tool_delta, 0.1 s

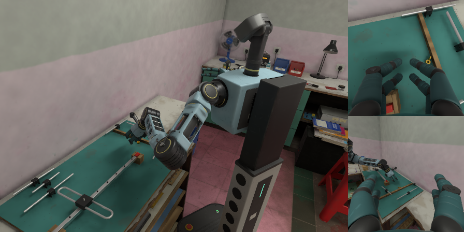R 239 435 1330, -92 7 -39, -40 -12 91, 112, tips 19 -66 131, 19 66 131, -19 66 131, -19 -66 131. L -155 710 1054, -43 83 34, 64 1 77, 14, tips 19 15 131, 19 -15 131, -19 -15 131, -19 15 131. Base. Camera 804, 4 47 88, 100 -9 0

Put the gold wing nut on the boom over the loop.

R500500500500500500500 L512557520481500525500t500500500i500500500m500500500r500500500 B500500500
